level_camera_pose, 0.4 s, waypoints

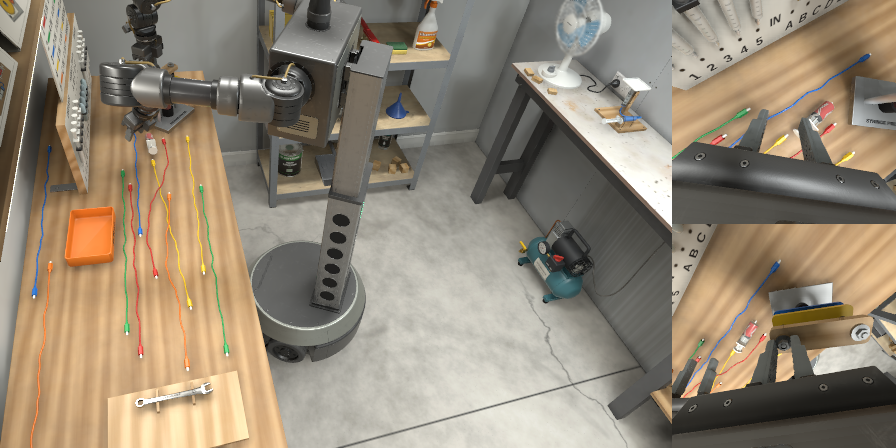R -520 985 1558, 0 100 0, 31 0 95, 20. L -535 1076 1340, -41 88 22, 47 0 88, 43. Base. Camera 2050, 9 73 68, 99 -12 0
R370746639500600500531500595020 L366769585459588522547500588043 B500500500

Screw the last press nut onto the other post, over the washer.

R370746640500600500489500599020
